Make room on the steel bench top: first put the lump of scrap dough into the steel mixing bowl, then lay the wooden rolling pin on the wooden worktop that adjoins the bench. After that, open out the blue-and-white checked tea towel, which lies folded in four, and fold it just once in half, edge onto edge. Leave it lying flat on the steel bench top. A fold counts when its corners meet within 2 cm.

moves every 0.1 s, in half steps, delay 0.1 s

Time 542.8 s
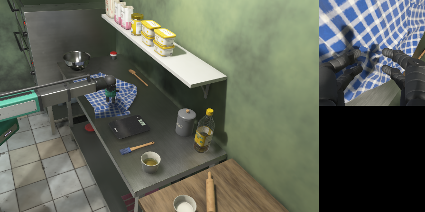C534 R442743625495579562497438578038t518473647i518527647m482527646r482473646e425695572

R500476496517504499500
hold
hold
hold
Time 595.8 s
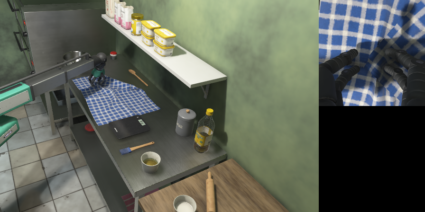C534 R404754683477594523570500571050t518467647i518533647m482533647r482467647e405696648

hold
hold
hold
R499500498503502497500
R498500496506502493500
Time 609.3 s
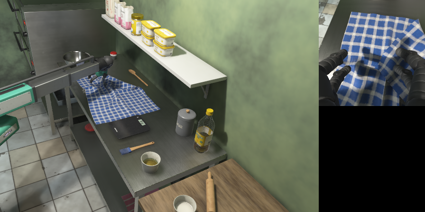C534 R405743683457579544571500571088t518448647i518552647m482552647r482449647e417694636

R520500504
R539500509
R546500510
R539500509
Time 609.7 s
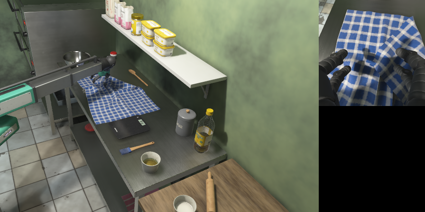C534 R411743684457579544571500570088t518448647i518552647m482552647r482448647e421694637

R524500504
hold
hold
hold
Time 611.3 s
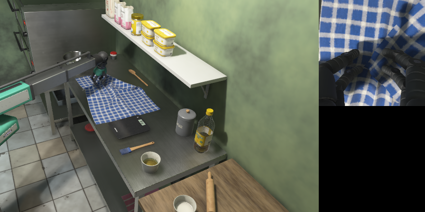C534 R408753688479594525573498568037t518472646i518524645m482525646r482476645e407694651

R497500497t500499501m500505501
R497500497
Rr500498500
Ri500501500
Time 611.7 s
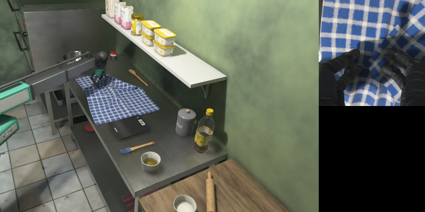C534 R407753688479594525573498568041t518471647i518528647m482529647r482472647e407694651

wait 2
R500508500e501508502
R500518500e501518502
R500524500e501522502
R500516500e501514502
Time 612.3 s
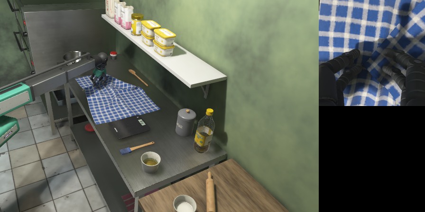C534 R407755688479594525573498568042t518471647i518529647m482529647r482471647e407696651

hold
hold
hold
Rt500503500i500496500m500497500r500501501
R503502501500500500500t500505500i500495500m500496500r500503501
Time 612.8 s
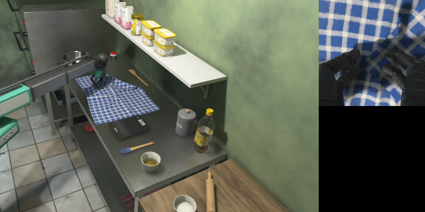C534 R407756687479594525573498568042t518471647i518529647m482529646r482472646e407698651

Rt500505500i500495500
Rt500505500i500495500m500496500r500503501
Rt500504500i500495500m500496501r500504501
Rt500503500m500496501
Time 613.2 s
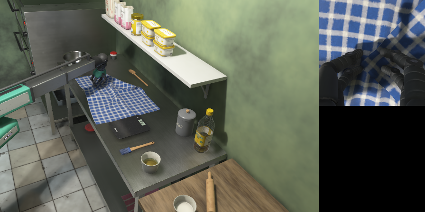C534 R407756687479595525573499568029t518478646i518523647m482526646r482473646e407698651

Ri500498500m500496501r500499501
Ri500498499m500499500r500501500
Rt500506498i500491497m500493498r500509498
Rt500510496i500485494m500486495r500516496
Rt500512495i500482493m500482494r500520494
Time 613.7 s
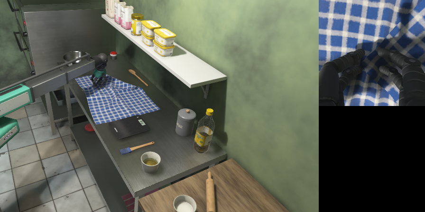C534 R407756687479595525573499568020t518481646i518517646m482521646r482474645e407698651

Rt500495502i500508503m500503502r500500502
Rm500510505r500493505
Rm500512505
Rt500497501m500508503
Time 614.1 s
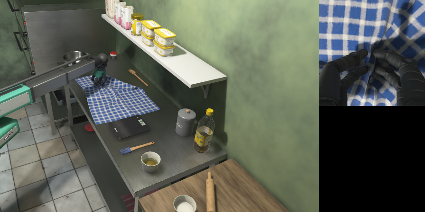C534 R407756688479594525573498568015t518483646i518514645m482515645r482484645e407698651

Rm500507502r500495502
Rm500507502r500494502
Rm500507502r500493502
Rm500507502r500492502
R501500502m500507503
R501496502r500492503
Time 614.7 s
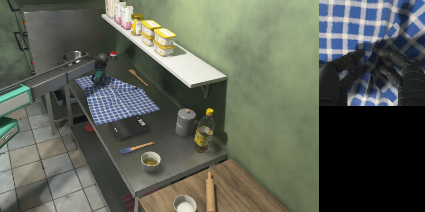C534 R407756687479595525573498568024t518480647i518520647m482519646r482482646e407698651

Rr500492503
hold
Rr500497501
Rm500502500
Rm500501500r500498500
hold
R500498500m500500499r500499500
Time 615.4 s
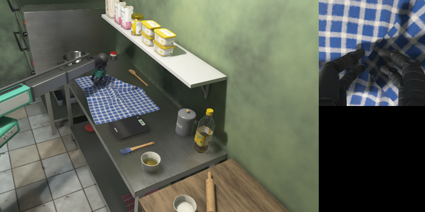C534 R407756688479595525573498568024t518480647i518520647m482523648r482477648e407698651

R502498495m500499499
R505500491m500498499r500502499
R506500489m500497499r500503499
R507500490
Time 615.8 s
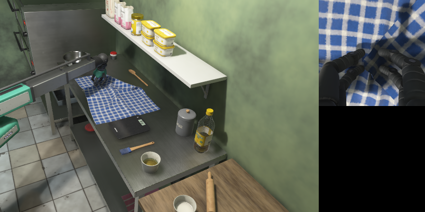C534 R408756686479594525573498568024t518480647i518520647m482522647r482477647e407697650

hold
Rm500499500r500501500
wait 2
R499500498t500495500i500505500m500505500r500495500
R498500495
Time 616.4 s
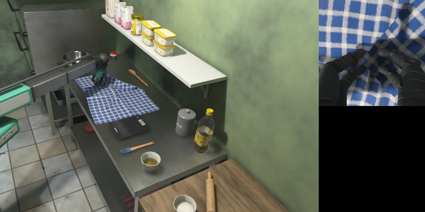C534 R408756685479594525573498568024t518480647i518520647m482520646r482480647e408697649

R497500493t500496500r500496500
R498500495
hold
hold
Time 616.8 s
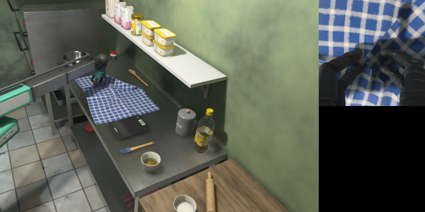C534 R408756684479594525573498568034t518475647i518525647m482525646r482475647e407697648

Rt500504500i500496500m500496500r500505500
Rt500510500i500495500m500490500r500511500
Rt500505500i500495500m500490500r500505500
Rt500505500i500495500m500495500r500506500
Rt500503500i500495500m500497500
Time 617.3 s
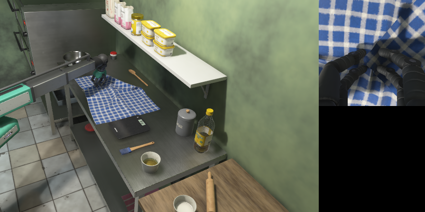C534 R408756684479594525573498568022t518482647i518520647m482516647r482482647e407697648

Rt500502499i500497499m500498499r500503499
Rt500507497i500490496m500489496r500511496
Rt500502499i500497499m500497499r500504499
Rt500505499i500493498m500494498r500507498
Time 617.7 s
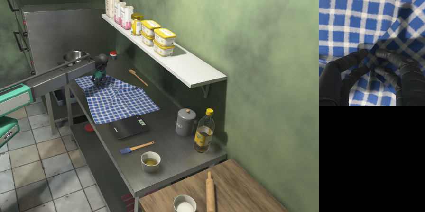C534 R408756684479594525573498568009t518488645i518512645m482510645r482489645e407697648

Rt500505499i500492498m500493498r500508497
Ri500493498m500494498r500507498
Rt500501500i500498500m500496499r500504499
Ri500502501m500498500r500502500
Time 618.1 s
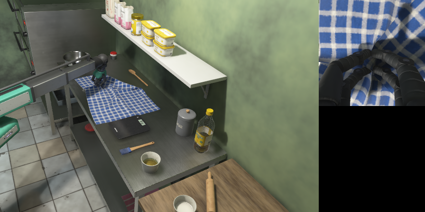C534 R408756684479594525573498568000t518492644i518506643m482509645r482492645e407697648

Rt500499501i500503501m500499500r500501500
Rt500498501i500503501r500500501
Ri500503501m500500501
Ri500502502m500501501r500499501
Rt500499501i500502501r500499500
hold
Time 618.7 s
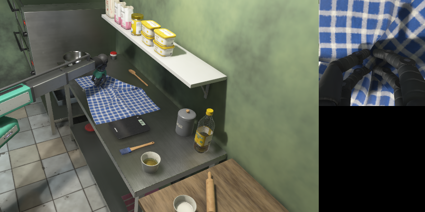C534 R408756684479594525573498568005t518490645i518510645m482510646r482491646e407697648

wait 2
R499500503
R496500506
R494500507m500501500
R494500507
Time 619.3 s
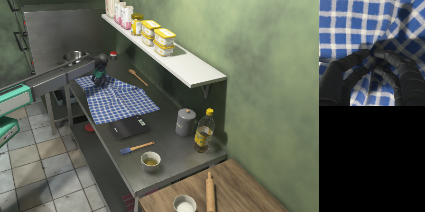C534 R408756685479594525573498568006t518489646i518511646m482510646r482490646e407697648

R494500507
R496500506
R497500503
hold
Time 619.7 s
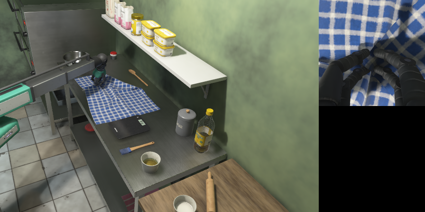C534 R406756686479594525573498568006t518489646i518511646m482511646r482490646e406697650

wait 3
Rt500498500i500502500m500502500r500498500
Rt500495501i500505501m500505501r500494501
Rt500494501i500506501m500506501r500493501
Rt500495500
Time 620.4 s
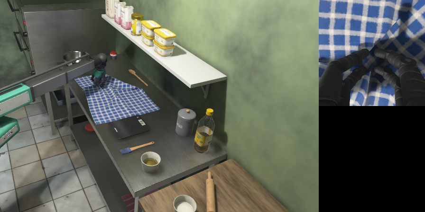C534 R406756686479594525573498568010t518487647i518513646m482513646r482488646e406697650

Rm500503500r500497500
hold
hold
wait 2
R497500503
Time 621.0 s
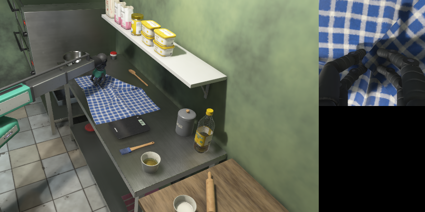C534 R406756686479594525573498568020t518482647i518517647m482517647r482483647e406697650

R496500506
R494500507
R494500507
R495500509
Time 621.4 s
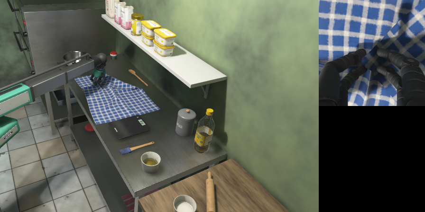C534 R405756687479594525573498568020t518482647i518517647m482518647r482483647e405697651

R497500508
R497500503
hold
hold
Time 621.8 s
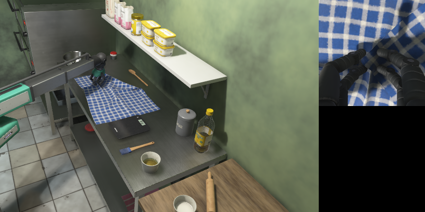C534 R404756689479594525573498568020t518482647i518517647m482518647r482483647e405697652

hold
R500498500507502492500
R499496498515504484500
R497494497516504482500
R497494497514504483500
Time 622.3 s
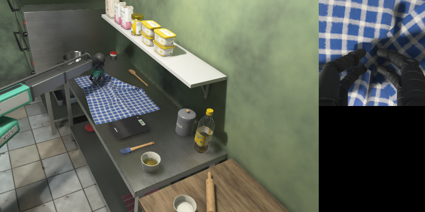C534 R405755689485594531574490567020t518482647i518517647m482518647r482483647e401697648

R496494502510502489500
R494496507
R496500511
R494500511
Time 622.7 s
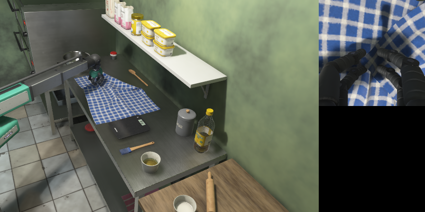C534 R404754689493592538573479565020t518482647i518517647m482518647r482483647e396697644

R493500510
R495500509
hold
hold
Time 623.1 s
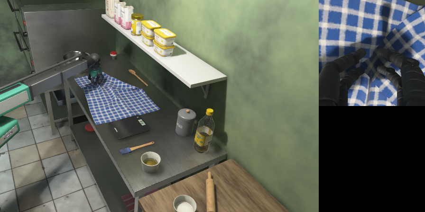C534 R403754692493592538573479565020t518482647i518517647m482518647r482483647e395697647

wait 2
R500496500
R500488500e500488500
R500484500e500484500
R500486500e500486500
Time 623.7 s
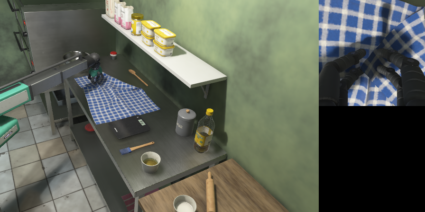C534 R403753692493592538573479565020t518482647i518517647m482518647r482483647e395696647

hold
R500500500
hold
hold
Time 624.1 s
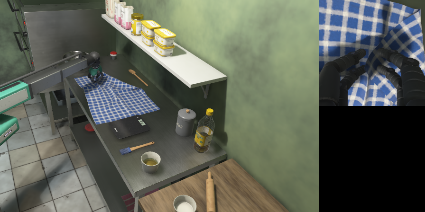C534 R403751692493592538573479565020t518482647i518517647m482518647r482483647e395695647

Rt500504500i500496500m500496500r500504500
Rt500505500i500495500m500495500r500505500
Rt500505500i500495500m500495500r500505500
Rt500505500i500495500m500495500r500505500
Rt500505500i500495500m500495500r500505500
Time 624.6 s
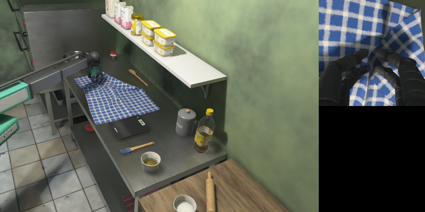C534 R403751692493592538573479565010t518487647i518513647m482513647r482487647e395695647

Rt500505500i500495500m500495500r500505500
Rt500505500i500495500m500495500r500506500
Rt500505500i500495500m500495500r500506500
Rt500505500i500494500m500494500r500506500
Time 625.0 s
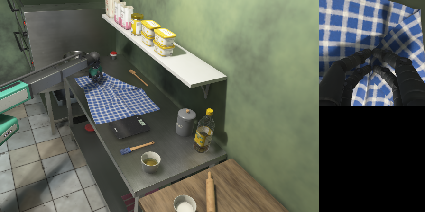C534 R403751692493592538573479565000t518493647i518508647m482509647r482492647e395695647

Rt500506500i500493499m500492499r500508499
Rt500503499i500495498m500494498r500506498
Rt500507497i500490496m500489495r500512495
Ri500489496m500488495
Rt500507497
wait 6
R503492503510500502500
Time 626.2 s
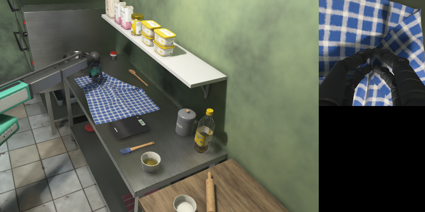C534 R403751692493592538573479565000t518495648i518507649m482508649r482493649e395695647

R507482506520498504500t500510496i500485493m500484493r500516493
R510476507526498504500t500513494i500482491m500480491r500520491
R509474509526498504500i500481491m500480490r500520490
R505482506517500503500
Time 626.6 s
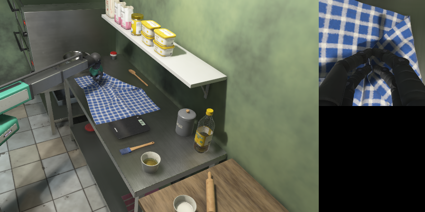C534 R404748693490587549573473562000t518496648i518506649m482508649r482493649e397695642

hold
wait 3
R500500500
hold
R501498502504500498500
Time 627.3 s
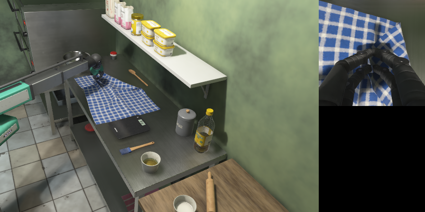C534 R405745694489583555574470560000t518496648i518506649m482508649r482493649e398695639

R508486512513498499500
R516472521523498496500
R522460529531500495500
R523452536534500493500
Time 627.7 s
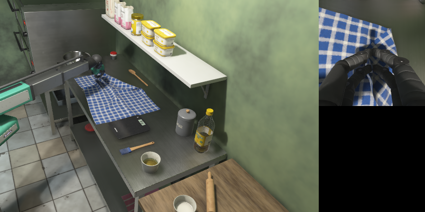C534 R407741698490576565573461556000t518496648i518506649m482508649r482493649e399695637

R526450543534500489500
R529450549532502483500
R530450552530504480500
R531452554528504479500
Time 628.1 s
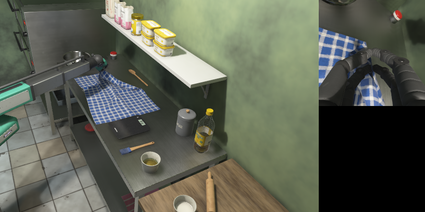C534 R413730708498557582568441543000t518496648i518506649m482508649r482493649e401695636

R533460558521504478500
R533472564513506476500
R535488568504506476500
R535506568496506476500
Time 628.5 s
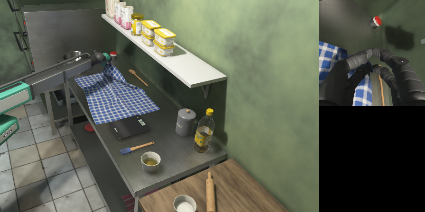C534 R421722722510546589557425532000t518496648i518506649m482508649r482493649e402694644

R534520566486506480500
R534530566479506483500
R533536564474504486500
R533540562470504487500
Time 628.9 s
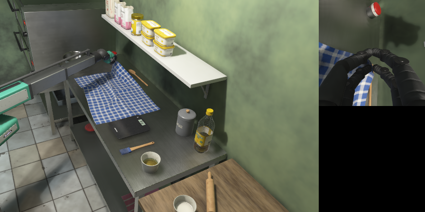C534 R429728737520553582547421540000t518496648i518506649m482508649r482494649e404695662

R534540559470504487500
R531538558471502489500
R525532550476502491500
R518522536481502493500
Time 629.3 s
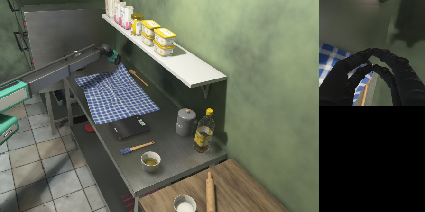C534 R437736750527568568541428556000t518496648i518506649m482508649r482494649e408694683

R510510517
hold
hold
hold
hold
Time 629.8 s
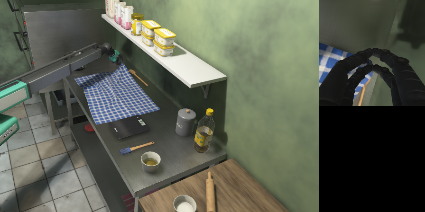C534 R438739753529571564540430560000t518496648i518506649m482508649r482494649e409695692

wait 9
R500506500
R500520500e499520503
R500538500e499534503
R500550500e500542504
